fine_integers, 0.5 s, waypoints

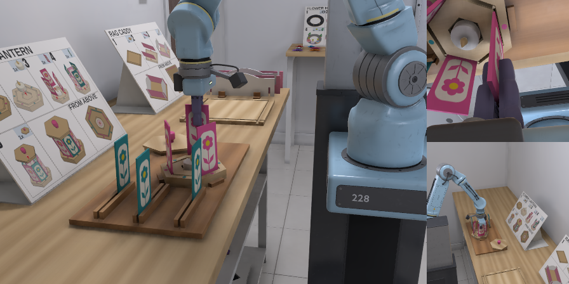R 152 -371 120, 0 0 -100, -100 -1 0, 2. Camera 968 -120 356, -91 -25 -32, -25 97 -3
15196,-37147,11953,22299,-22124,-72,159

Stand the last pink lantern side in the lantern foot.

15167,-37104,9834,22303,-22120,-70,3
